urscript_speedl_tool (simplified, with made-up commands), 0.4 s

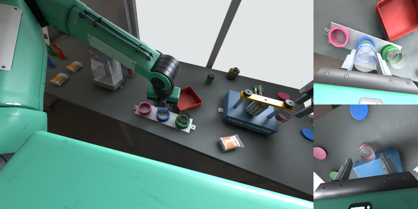R 590 421 283, 0 100 0, -58 0 -81, 71. L 26 426 299, 3 99 16, 97 1 -24, 49. Base. Camera 538, 0 81 58, 100 0 0

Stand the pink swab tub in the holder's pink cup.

right: speedl(in_tool([0.000, 0.000, 0.000, 0.00, 0.00, 0.00]), a=5)
right: rq_move(90)
left: speedl(in_tool([0.007, 0.005, 0.041, 0.00, 0.00, 0.00]), a=5)
left: rq_move(147)
set_base([0.000, 0.000, 0.000])
